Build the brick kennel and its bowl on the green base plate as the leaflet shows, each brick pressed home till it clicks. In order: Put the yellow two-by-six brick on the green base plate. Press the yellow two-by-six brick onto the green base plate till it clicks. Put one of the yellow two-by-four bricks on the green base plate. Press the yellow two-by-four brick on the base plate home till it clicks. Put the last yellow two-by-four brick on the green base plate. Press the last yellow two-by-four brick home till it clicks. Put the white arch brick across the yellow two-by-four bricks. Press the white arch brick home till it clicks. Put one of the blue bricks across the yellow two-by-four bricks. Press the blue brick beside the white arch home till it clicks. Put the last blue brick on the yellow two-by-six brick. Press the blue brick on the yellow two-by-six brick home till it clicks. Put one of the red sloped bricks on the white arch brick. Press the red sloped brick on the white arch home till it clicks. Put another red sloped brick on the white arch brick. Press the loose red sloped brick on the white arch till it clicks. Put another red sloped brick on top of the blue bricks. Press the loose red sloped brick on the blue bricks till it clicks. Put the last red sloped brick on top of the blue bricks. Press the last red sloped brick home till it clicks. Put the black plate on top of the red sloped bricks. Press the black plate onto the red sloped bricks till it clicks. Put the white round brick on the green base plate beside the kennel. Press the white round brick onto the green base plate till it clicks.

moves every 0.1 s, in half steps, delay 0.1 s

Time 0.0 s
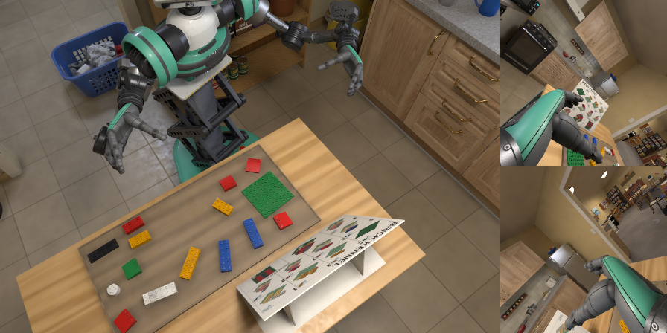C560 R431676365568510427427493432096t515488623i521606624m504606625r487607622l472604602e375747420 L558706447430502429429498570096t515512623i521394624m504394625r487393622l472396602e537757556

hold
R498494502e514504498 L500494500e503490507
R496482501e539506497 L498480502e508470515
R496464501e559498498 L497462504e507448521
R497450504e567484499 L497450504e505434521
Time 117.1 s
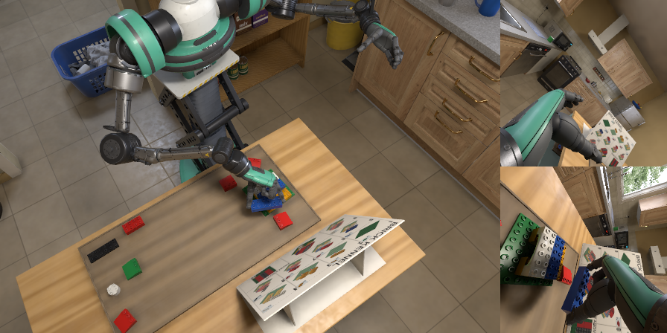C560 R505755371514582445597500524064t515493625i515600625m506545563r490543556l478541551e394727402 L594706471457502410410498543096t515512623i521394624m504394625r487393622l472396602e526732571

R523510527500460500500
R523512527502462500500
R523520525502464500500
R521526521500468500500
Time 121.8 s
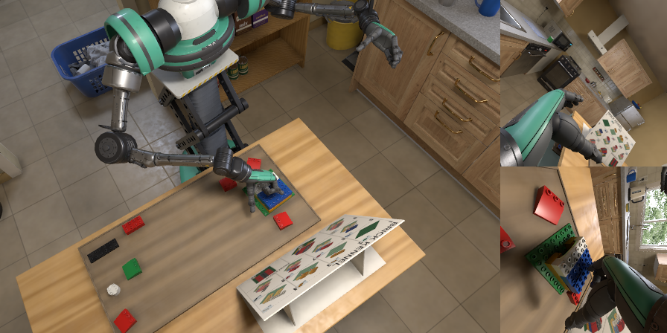C560 R505764375526580446578516561070t515488623i510604623m506544574r490540566l478539560e394723399 L593706472457502410410498543096t515512623i521394624m504394625r487393622l472396602e526732570

R500480496i511503500
R496468494i511502500
R475474481
R455486468i498503499
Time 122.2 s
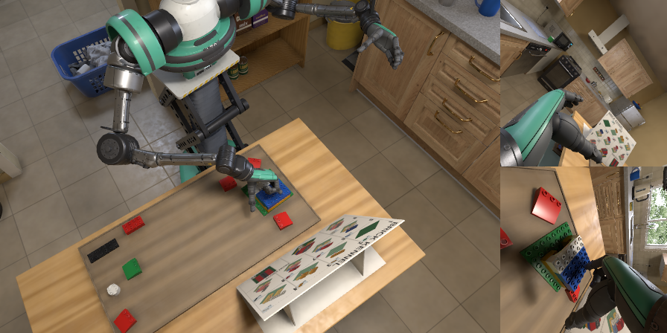C560 R504760374522581445577521561070t515488623i521603625m506544574r490540566l478539560e394720397 L594707471457502410410498543096t515512623i521394624m504394625r487393622l472396602e526732571

R463504474i494503498
R487514487
R500528498i496501499
R502534502
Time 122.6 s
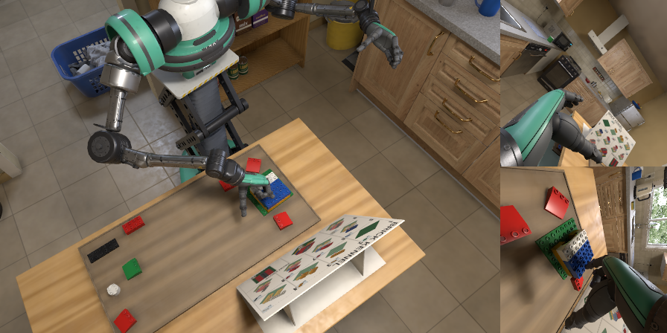C560 R498761369521580445577521561071t515488623i516605623m506544574r490540566l478539560e390720397 L593706471457503410410498543096t515512623i521394624m504394625r487393622l472396602e526732571

R498536504
R496542502
R496542500
R496542500i506501500
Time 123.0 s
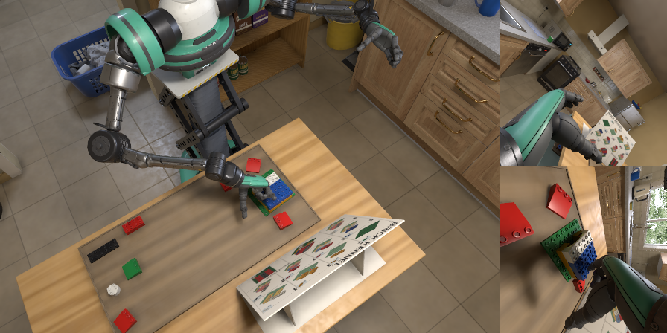C560 R498764370525580445578518560071t515488623i510604623m506544574r490540566l478539560e389721399 L593706472457502410410498543096t515512623i521394624m504394625r487393622l472396602e526732570

Ri507501500
R500534500i508501500
R500518500i509501501
R500498498i510500501
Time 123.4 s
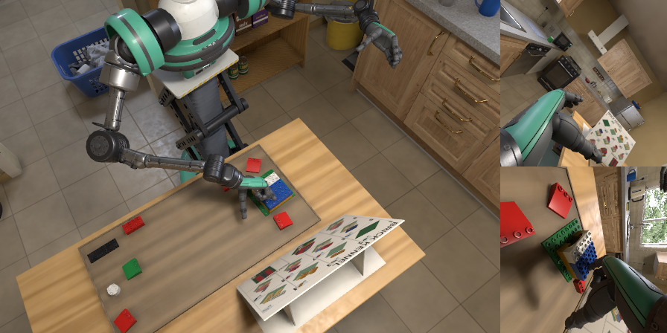C560 R498764370526580446578516561071t515488623i510605622m506544574r490540566l478539560e388721399 L593706472457502410410498543096t515512623i521394624m504394625r487393622l472396602e526732571

R502480498i510497502
R502468502i510495503
R512472511i506493503
R521486517i498500501
